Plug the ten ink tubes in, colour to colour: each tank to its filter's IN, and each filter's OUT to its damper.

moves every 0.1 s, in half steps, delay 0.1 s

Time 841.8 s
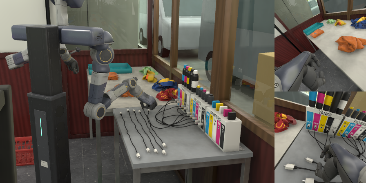C516 R520667728503593537600500492007t517531606i518563608m506543574r490540566l479539559e445642651 L397626798526597498493500400007t518469606i518437608m507456574r490460566l479460559e307595751

R502528531
R503532525
R501528510t500503500i500496500
R500522502t500504500i500495500
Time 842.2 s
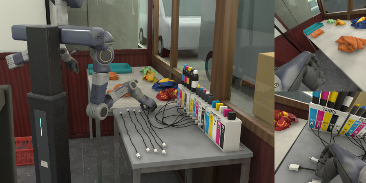C516 R521673733503593537600500492007t517531606i518563608m506543574r490540566l479539559e448643652 L397626798526597498493500400007t518469606i518437608m507456574r490460566l479460559e307595751

R498516498
R501510496t500503500i501495500
Ri501495500
R500500498500502502500t500502500i501495500
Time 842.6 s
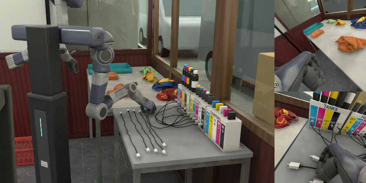C516 R521676733503593537600500492000t518535606i519557608m506543574r490540566l479539559e448643652 L397626798526597498493500400007t518469606i518437608m507456574r490460566l479460559e307595751

Rt500498500i500499500
Rt501509495i502491494m500500498r500500499l500500499
Rt502517490i503484489m500500497r500500497l500500497
R500500498t502513492i502488492m500500497l501500497
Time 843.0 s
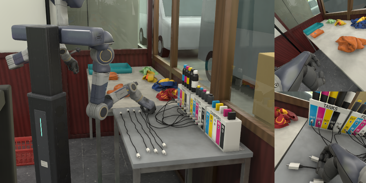C516 R521676733503593537600501491000t518537606i521553607m506544573r490540565l478539559e448643652 L397626798526597498493500400007t518469606i518437608m507456574r490460566l479460559e307595751

Rt501511494i500490494m500500497r500500497
Rm500500497r500500497l501501498
R502496498m500500497l501501498
R504480499i500489494m500500497r500500497l500500498
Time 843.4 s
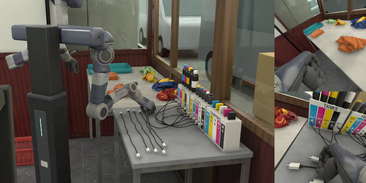C516 R521676733503593537600501491000t517537606i521553607m506544569r490540561l479540555e448643652 L397626798526597498493500400007t518469606i518437608m507456574r490460566l479460559e307595751

R510460499502504500500t502511494i500489494m500500497r500500497l500500498
R518434500502522500500
R526416501502540502500m500500497r500501497l500501498
R536412501503556504500t502513493i502487492
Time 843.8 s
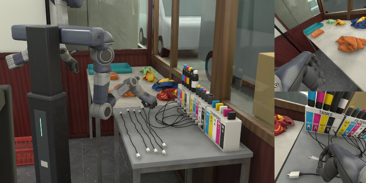C516 R523668733505593538599501484000t517537606i519553607m506544566r490540559l479540553e453643654 L397626798526597498493500400007t518469606i518437608m507456574r490460566l479460559e307595751

R546418502503564506500t503516491i503485490m500501498e618484570
R554438503503568506500t503518489i503483488m500501498r499501499l500501499
R561460500503570504500t504521487i504481486
R560484502503570504500t504523484i504479484r500502499
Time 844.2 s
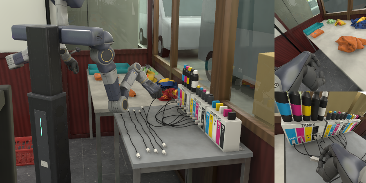C516 R535650734521592533577506437000t517538606i520552607m506545563r490541557l478541551e475640668 L397626798526597498493500400007t518469606i518437608m507456574r490460566l479460559e307595751

R562504502503568506500t505525482i505478482
R566526505503568506500
R566542507505566505500
R558548505504558502500
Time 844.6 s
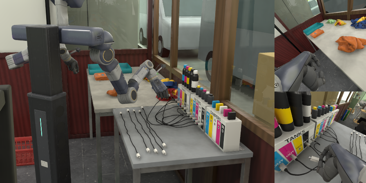C516 R547652735530592523541510409000t516538606i519552607m506545563r490543556l478542551e488632684 L397626798526597498493500400007t518469606i518437608m507456574r490460566l479460559e307595751

R546548504504546502500
R534540502502528502500
R522530501500512502500
R512518500
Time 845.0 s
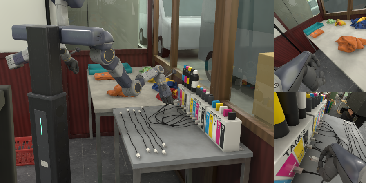C516 R559663736535593513506512401000t516538606i519552607m506545563r490543556l478542551e493623694 L397626798526597498493500400007t518469606i518437608m507456574r490460566l479460559e307595751

Rt505522485i505480485l500500499
R502502496t504518489i504483489m500501498r499501498l500501499
Rt503514492i503487492
Rt502511494i502490494m500501500r499501499
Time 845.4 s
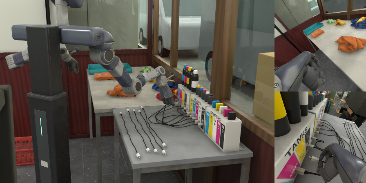C516 R560665736535593513506512401000t516538606i519552608m506545561r490543555l478542550e494622695 L397626798526597498493500400007t518469606i518437608m507456574r490460566l479460559e307595751

R498498498t503509495i502491495m500500502r500499501l501499501
R502500498
R514506502501506506500t503511494i502490493m500499502r500499502l501499502
R526512503502510512500
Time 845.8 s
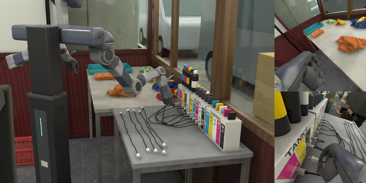C516 R561665736534593513506512401000t516537607i519552608m506545563r490543556l478542551e494622695 L397626798526597498493500400007t518469606i518437608m507456574r490460566l479460559e307595751

R524508503t503512493i503489492
R514502500499502504500t503513493i502488492
R508498499
R506496499r500500499l500500499
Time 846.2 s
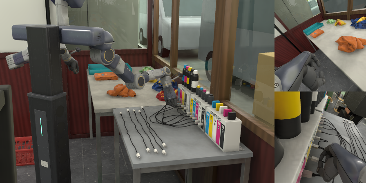C516 R565667737529595512501512401000t516538606i519552608m506545564r490543557l478541552e499615699 L397626798526597498493500400007t518469606i518437608m507456574r490460566l479460559e307595751

R506498499m500500499
R508498501500500498500r500501499
R508496501502500496500t503515492i503486491
R510494501503500494500t504516490i504485489
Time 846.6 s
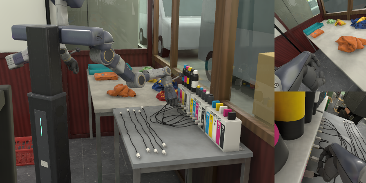C516 R566667737530595512500512401000t516538606i519552608m506545563r490543556l478541551e500613700 L397626798526597498493500400007t518469606i518437608m507456574r490460566l479460559e307595751

R510492499501500494500t504517490
R512486500501500494500t504517489i504484488m500500501r500500501
R512484500503500492500t505518489i504483488r500499501l501500501
R514484500m500500502
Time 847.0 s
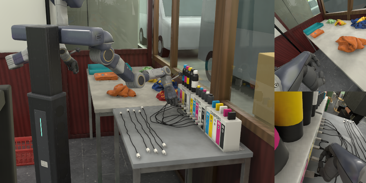C516 R567665737533594512500513401000t515538606i519552608m506545563r490543556l478541551e499614700 L397626798526597498493500400007t518469606i518437608m507456574r490460566l479460559e307595751

R512488502501500496500t505519488i504482487r500499501
Rl500500501
R512494502t506520487i505481486
hold
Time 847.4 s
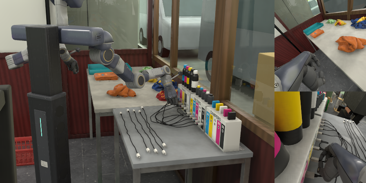C516 R567664737534593512500513401000t514538606i519553608m506545565r490542558l478541552e499614700 L397626798526597498493500400007t518469606i518437608m507456574r490460566l479460559e307595751

Rt506521486i505480485
R512492502502500496500
R514490502503500494500t506522485i505479484
R518490502503500492500
R522492505504500488500t507523483i506478482m500500499r500501499l501500499
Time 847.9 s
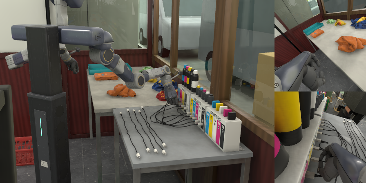C516 R567664737535593512500513401000t514538607i519553609m506545565r490542558l478541553e499615700 L397626798526597498493500400007t518469606i518437608m507456574r490460566l479460559e307595751

R525492507504500486500
R529490508504498488500
R533490508t507524483i506476481
R533490508503498494500
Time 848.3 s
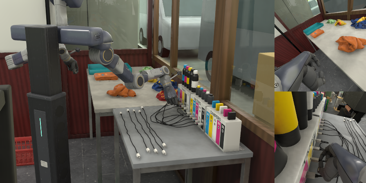C516 R568664738540591513500514401000t514539606i519553609m506545564r490543557l479541552e498615699 L396626798526597498493500400007t518469606i518437608m507456574r490460566l479460559e308595751

R533486508t507524481i506475479r500500499
R535484509t508525480l500500499
R537484509503498494500
hold
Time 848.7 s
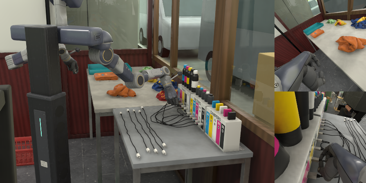C516 R568665738540591513499514401000t514540607i519554609m506545564r490543557l479541552e499614700 L396626798526597498493500400007t518469606i518437608m507456574r490460566l479460559e308595751

hold
hold
R516486500
R499488496t508522481i506474480m500501499
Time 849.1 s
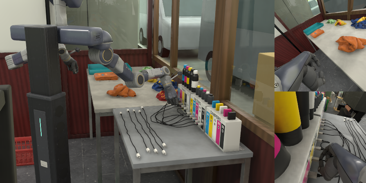C516 R569665738541590513499514401000t514541606i519555609m506545564r490543556l478541551e499614700 L396626798526597498493500400007t518469606i518437608m507456574r490460566l479460559e308595751

R495488495t507516488i505480486m500500502r500499502l500499501
Rt504503495i501495495m500500506r500499504l501499503
Rt504492501i499507499m500499509r500499506l501498507
Rt504491501i499509499m500499507r500499505l500499505
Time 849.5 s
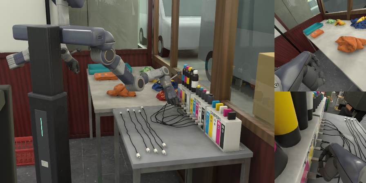C516 R568664737542590514500515401000t514539607i519555608m506544567r490542559l479540553e498618698 L398626798526597498493500400007t518469606i518437608m507456574r490460566l479460559e308595751

Rt504491502i499509500m500500505r500500502
Rt501495500i499504501r500500502l500500502
Rt500499499m500500502r500500502
Rt499501499i500499500
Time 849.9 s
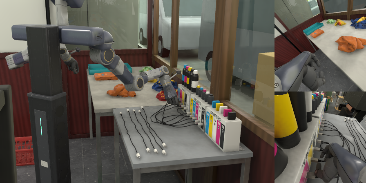C516 R568663738543589514500515401009t518530607i518564608m507544574r490541563l478539558e497618698 L397626798526597498493500400007t518469606i518437608m507456574r490460566l479460559e307595751

R498500498r500500502l500500502
R496496498
R485484494r500499501
R473470492500498500500r500499501e496516483
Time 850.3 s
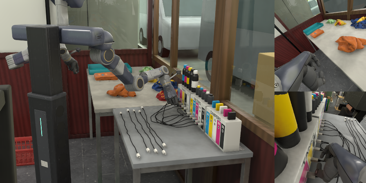C516 R568663738543589514501515401007t518531607i518563608m507544574r490541565l478539560e497618698 L397626798526597498493500400007t518469606i518437608m507456574r490460566l479460559e307595751

R463460489498484500500e490530470
R457454488496466499500
R447448485492448499500
R441442486490438497500
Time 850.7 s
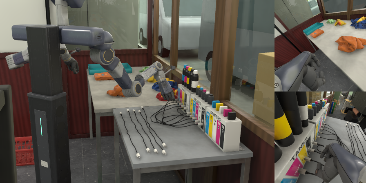C516 R559654736540590520518513403007t517531607i518563608m507544574r490540566l478539560e494625691 L397626798526597498493500400007t518469606i518437608m507456574r490460566l479460559e307595751

R435442488492434497500
R435442490492432499500
R435442490490432499500
R435444490490432497500
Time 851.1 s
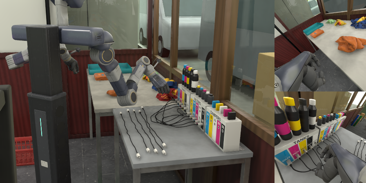C516 R544641734528591531564507423007t517531607i518563608m507544574r490540566l478539560e487634679 L397626798526597498493500400007t518469606i518437608m507456574r490460566l479460559e307595751

R435448492492432497500e485514462
R436452494492432499500
R440458494492432499500
R444462495490432499500
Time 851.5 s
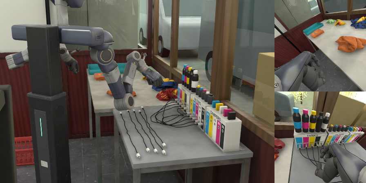C516 R531631733514592536591502458007t517531607i518563608m507544574r490540566l478539560e484637671 L397626798526597498493500400007t518469606i518437608m507456574r490460566l479460559e307595751

R448468495490432497500
R454476496492432497500
R464486497492432499500
R472492498492434499500
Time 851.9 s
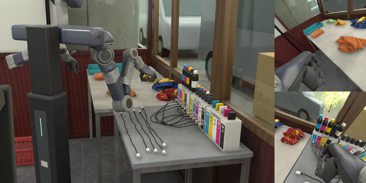C516 R519625732498595533600499509007t517531607i518563608m507544574r490540566l478539560e482639667 L397626798526597498493500400007t518469606i518437608m507456574r490460566l479460559e307595751

R480500499492442499500e508498483
R490506499494452499500e508498485
R496508499496466499500e504500488
R498508498498480500500e499502494
